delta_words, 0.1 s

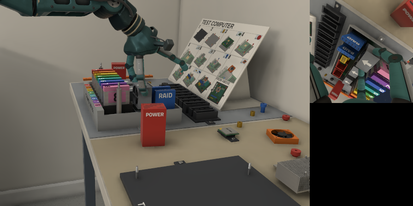R -13 220 834, 16 98 16, -93 20 -32, 116, tips 0 -116 131, 36 21 155, -35 20 155. Base. Camera 331, 1 32 95, 100 -3 0

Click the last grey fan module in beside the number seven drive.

R left 1 down 3 away 1 close 15t500500501i482489495m519490495 B500500500
